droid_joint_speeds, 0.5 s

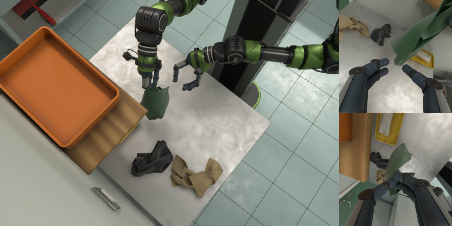R joints -10 -5 131 15 -76 172, 477 -102 1175, 14 18 -97, -90 -38 -20, 0, tips 0 -6 144, 12 5 147, -12 4 146. L joints -53 -25 121 -13 -26 154, 376 -47 1086, 68 -13 -72, 19 -92 34, 28, tips 0 23 146, 12 -22 146, -12 -22 147. Torso joints 842. Base. Camera 729 210 2141, -21 -19 -96, -66 75 0

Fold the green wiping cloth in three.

[0.00, 0.00, 0.00, 0.00, 0.00, 0.00, 1.00, 0.000, 0.000, 0.000, 0.000, 0.000, 0.000, 0.000, 0.000, 0.000, -0.29, 0.14, -0.16, -0.59, -0.24, -0.03, 0.78, 0.000, 0.000, 0.000, 0.000, 0.000, 0.000, 0.000, 0.000, 0.000, 0.000, 0.000, 0.000, 0.000]
